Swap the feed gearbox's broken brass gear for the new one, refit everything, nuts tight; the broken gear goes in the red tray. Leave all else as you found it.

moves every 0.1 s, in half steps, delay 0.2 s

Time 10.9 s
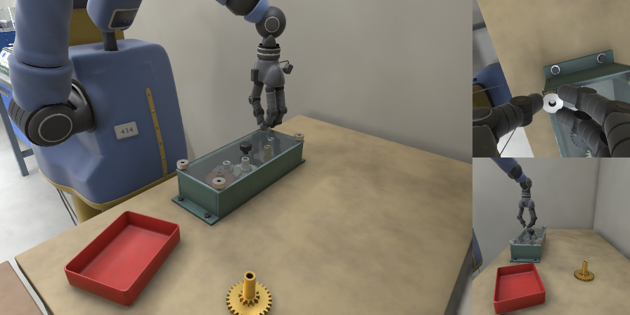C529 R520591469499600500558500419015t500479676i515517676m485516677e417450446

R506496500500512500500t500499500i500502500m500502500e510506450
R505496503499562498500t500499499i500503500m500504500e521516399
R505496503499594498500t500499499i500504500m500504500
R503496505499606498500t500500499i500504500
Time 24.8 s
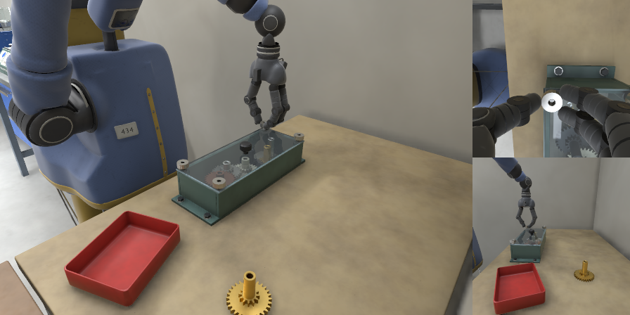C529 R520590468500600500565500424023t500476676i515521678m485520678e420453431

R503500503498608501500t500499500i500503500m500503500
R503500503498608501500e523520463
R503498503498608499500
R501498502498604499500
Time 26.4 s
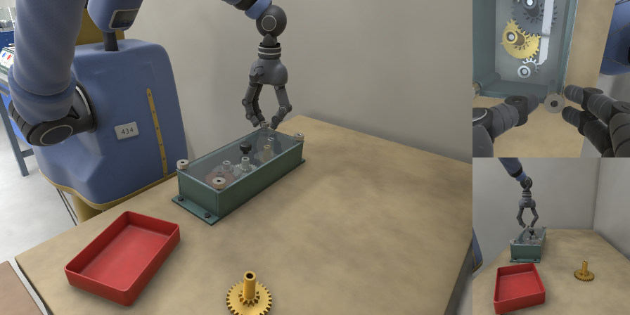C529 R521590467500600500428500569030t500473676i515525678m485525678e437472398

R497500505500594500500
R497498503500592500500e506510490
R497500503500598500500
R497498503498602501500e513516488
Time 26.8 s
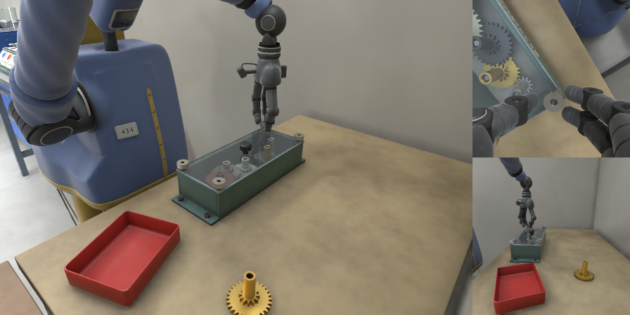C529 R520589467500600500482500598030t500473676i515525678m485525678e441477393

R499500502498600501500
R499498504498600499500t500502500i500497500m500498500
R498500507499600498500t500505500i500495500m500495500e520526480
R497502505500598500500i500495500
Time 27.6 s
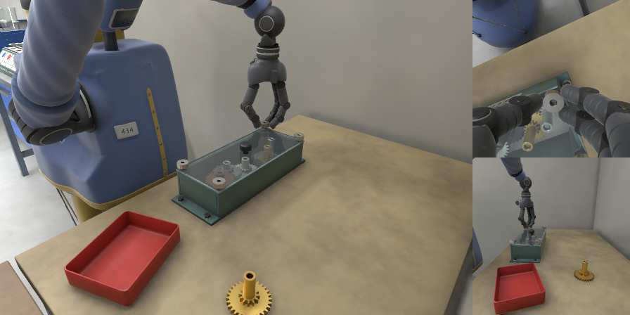C529 R520590468500600500593500536021t500478677i515521678m485521678e447486387

Rt500509496i500492497m500495497
R501500502500478500500t500508497i500493498m500495498e493492506
R501498502500440500500t500508497i500493497m500494498
R501496502500412500500i500493498
R502498501500402500500t500510496i500492497m500494498e484478517
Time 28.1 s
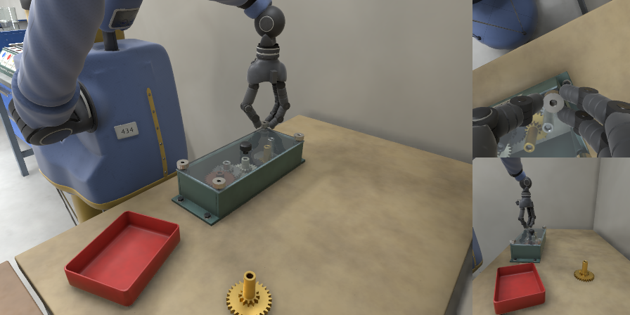C529 R520590468500600500593500537017t500479676i515520678m485519677e447485387

R502498499500400500500t500511496i500491497m500493498
R501496502500400500500t500511496i500490497m500492498
R502498501500400500500e485476521
R502498501500400500500
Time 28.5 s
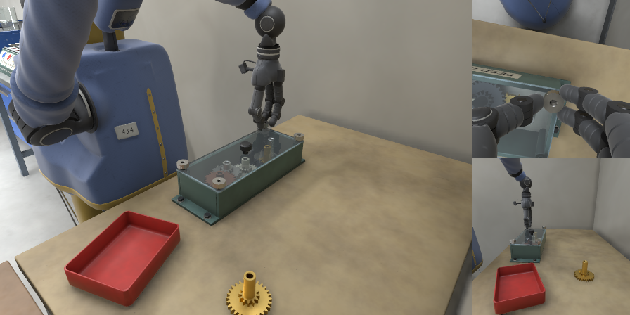C529 R520590468500600500550500587017t500480676i515519678m485519677e443481390

R502498501500398500500e482472525
R503498503500396500500
R503498503500396500500
R503498503500396500500e482476527
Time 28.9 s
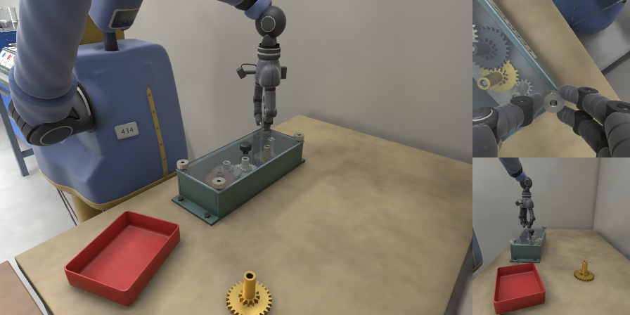C529 R520590468500600500489500599017t500480676i515519678m485518678e439475395

R501498504500396500500
R501498504500396500500
R501498502500396500500e481474532
R501498504500396500500
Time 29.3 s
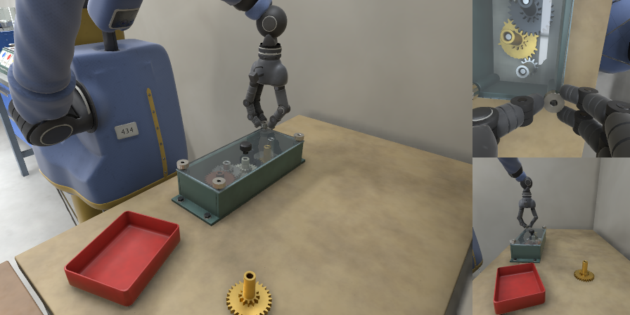C529 R521590468500600500418500557017t500480676i515520678m485518678e436470401

R501498504500398500500
R501498502500396500500e480476534
R499498502500396500500
R499498502499396498500
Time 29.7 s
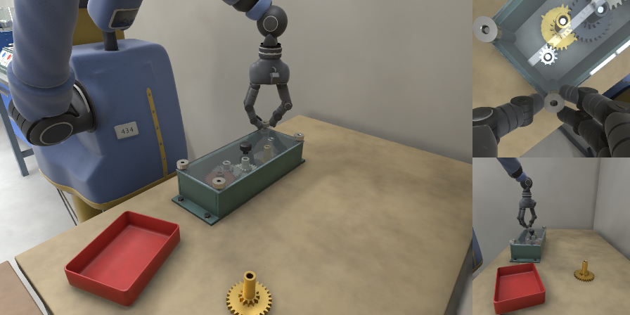C529 R521590469499600500401500485017t500480676i515520678m485519678e432465407

R499498502500396500500e478478537
R499498502500396500500
R501498502500396500500e480478540
R500498500500396500500
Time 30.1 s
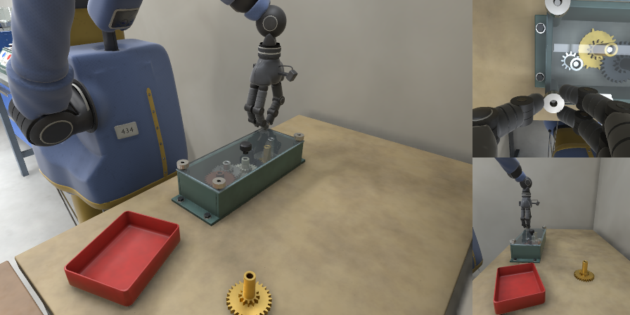C529 R520590469500600500438500422017t500480676i515519678m485518678e427460416

R498498501500398500500e480480540
R500498500500396500500
R500498500500396500500
R500498500501394502500e483484546
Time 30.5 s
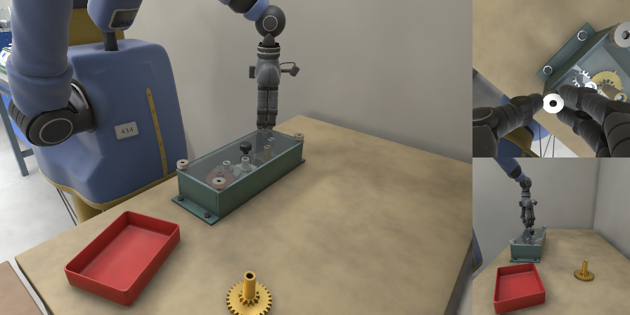C529 R520590469500600500508500400017t500479676i515519678m485518678e423455424

R500498500501394502500t500510496i500492497m500494497
R500498500500424500500t500505499i500497499m500497499
R501498502t500499500i500501500m500501500e500500494
R501496502500524500500t500498500i500502500m500502500e515514453
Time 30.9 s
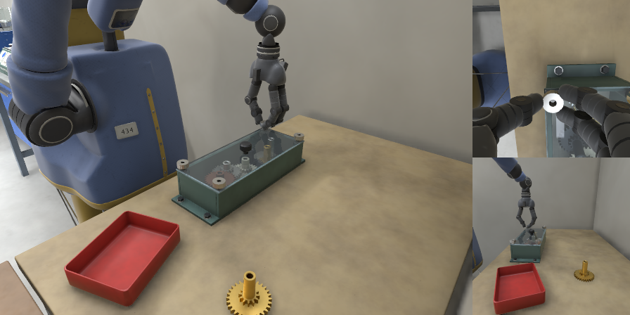C529 R519590469499600500575500434017t500479676i515518678m485517678e420452434

R503496503500570500500t500497500i500503500m500503500
R503496503499594498500t500497500i500504500m500504500
R502496506499604498500t500496500i500505500m500506500
R502498506500606500500e522520457
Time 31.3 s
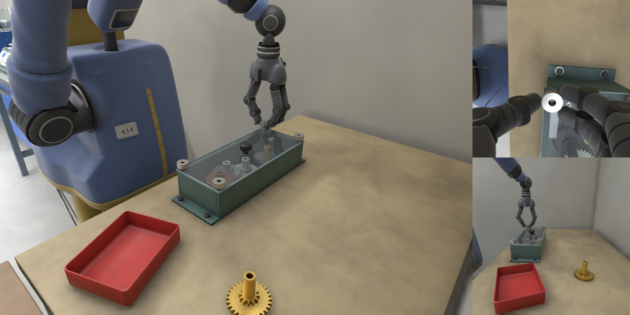C529 R520590469499600500569501428022t500476677i515521678m485520678e421454428

R501500504500606500500t500499500
R503500503498604501500
R501498504498604501500
R502500501498602501500e522522465
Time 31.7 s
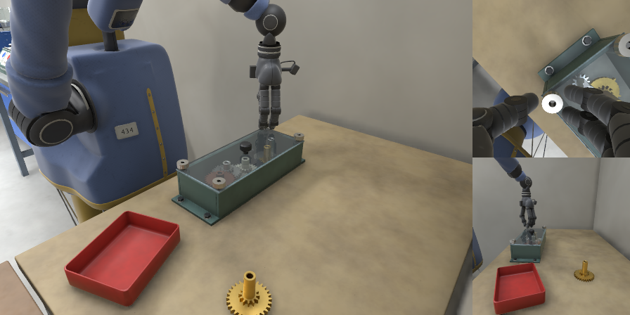C529 R520589469500600501510501400030t500472677i515525678m485525678e425458419

R502500501499602498500
R501498502499604498500
R500498500500604500500e522524465
R500498500498604501500
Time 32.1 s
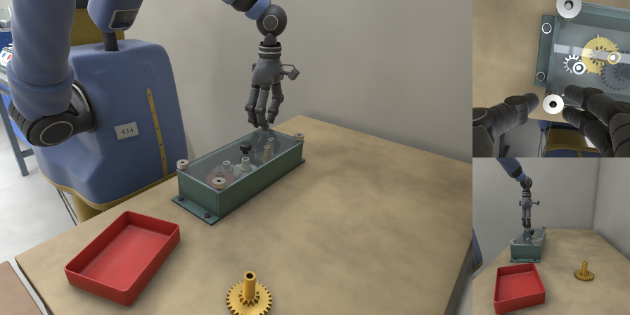C529 R521589469500600500432500427031t500473677i515526678m485526678e430463411

R501498502498602501500
R501500502498604501500e523526469
R500500500500602500500
R498498501500604500500
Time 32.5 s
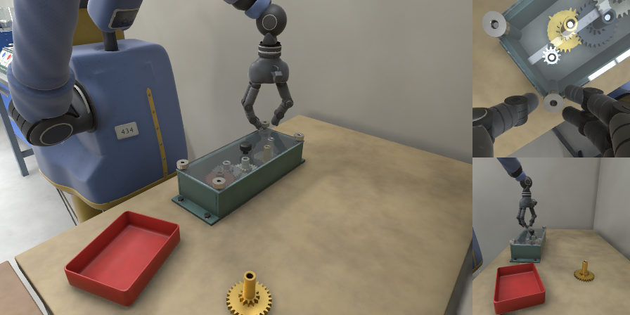C529 R521589468500600500400500493031t500473677i515526678m485526678e434468403

R498498501500604500500e520526474
R499498502498602501500
R499498502498602501500
R499500502498598501500e519526477
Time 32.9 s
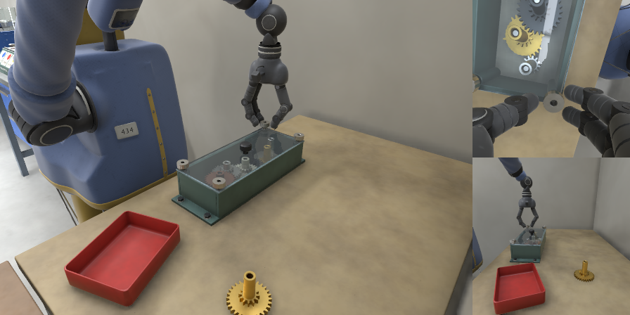C529 R521589468500600501423500563031t500473677i515526678m485526678e438473397

R498500501498596501500e506510490
R497498503498594499500
R497498503499598498500e512518484
R497500503500602500500
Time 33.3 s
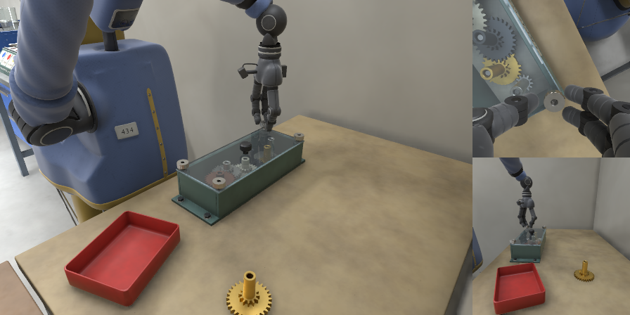C529 R520589467500600500483500599031t500473677i515526678m485526678e441477393

R499498502500600500500
R497500505500598500500t500504500i500496500m500497500e518526483
R498500507500598500500t500506500i500495500m500490500
R498500507498600501500i500495500m500495500
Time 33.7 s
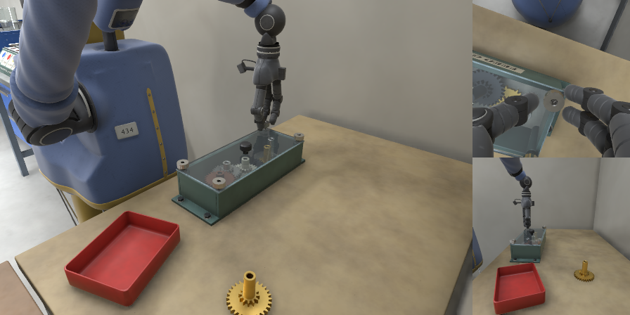C529 R520589467500600500553500585031t500473677i515526678m485526678e444482389

R499500504498574501500t500506500i500495500m500495500e514518490
R499500502500536500500t500502500i500498500m500499500
R499500502t500505498i500497499m500496499
Rt500508496i500494497m500492497
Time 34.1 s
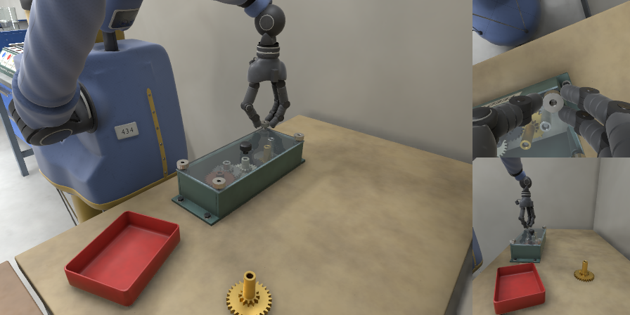C529 R520589468500600500592500539021t500478677i515521678m485520678e447486387

hold
R501498502498474501500t500508497i500493498
R501498502500436500500e490484511
R501498502500408500500t500509497m500493498
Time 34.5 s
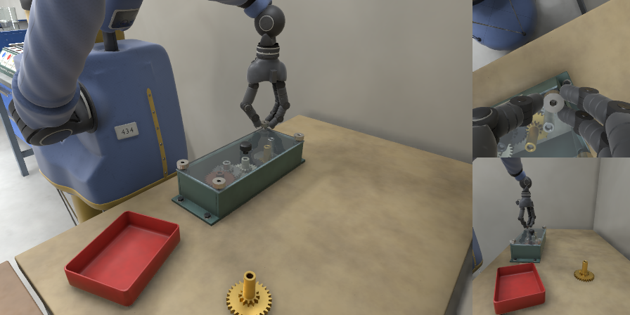C529 R519590468500600500595500531018t500479676i515520678m485519678e447487386

R502498499500400500500t500510497i500492498m500492498
R502498501500398500500t500512496i500491497m500491497e484476517
R502498501500400500500
R502498501500400500500i500490497m500491497e483476521
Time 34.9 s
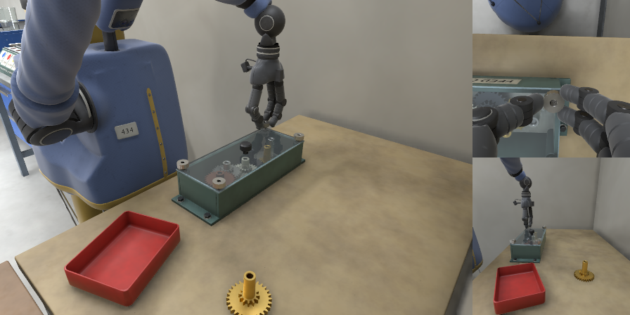C529 R520590468500600500563500578017t500480676i515520678m485519678e445483389

R502498501501400502500
R502498501500400500500e483476523
R502498501500400500500
R501498504500400500500
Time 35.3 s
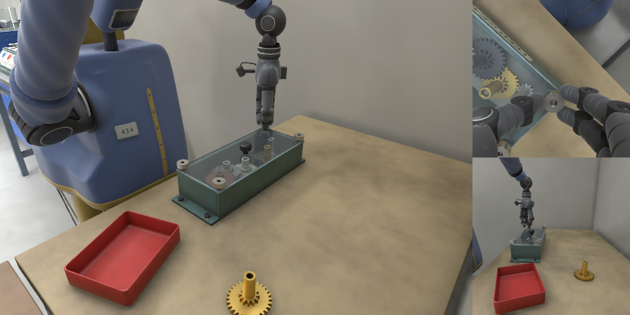C529 R520590468500600500495500600017t500480676i515520678m485519678e441478393

R503498503500398500500e482476527
R501498504500396500500
R501498504500394500500
R501498502500394500500e481474530
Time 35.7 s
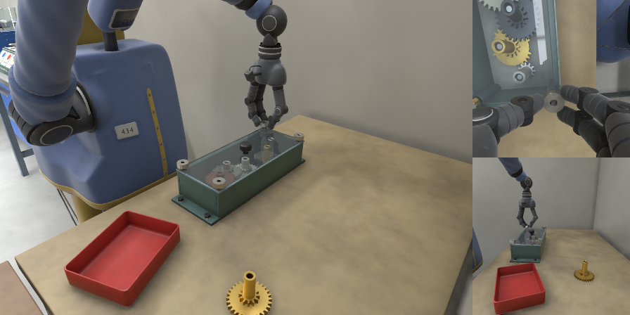C529 R521590468500600500437500577017t500480676i515520678m485519678e437472398

R501498502500396500500
R501498504500396500500e480474534
R501498502500394500500
R499498502500394500500
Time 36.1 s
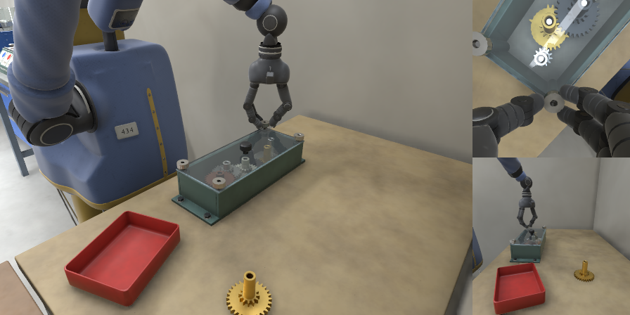C529 R521590468500600500400500503017t500480676i515520678m485519678e433467405

R499498502500396500500e480476534
R499498502500396500500
R499498502500394500500e479476539
R498496501500394500500
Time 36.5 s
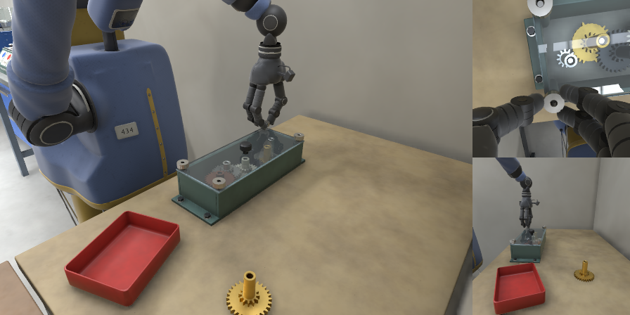C529 R521590469500600500426500433017t500480676i515520678m485519678e429462412

R498496501500396500500e478478541
R500496500502394499500
R500494500500394500500
R500494500500396500500e479482547
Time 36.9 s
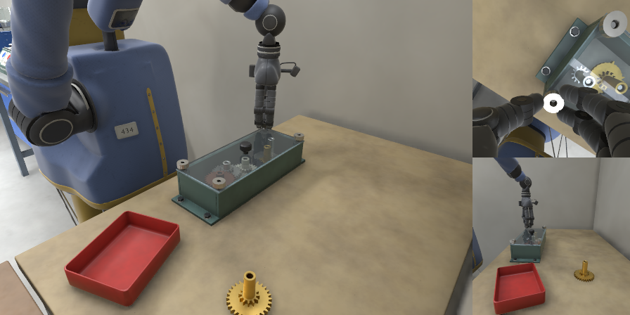C529 R520590469500600500493500400017t500480677i515519678m485518678e425457421

R500492500500398500500
R500492500500428500500
hold
R501498502500494500500
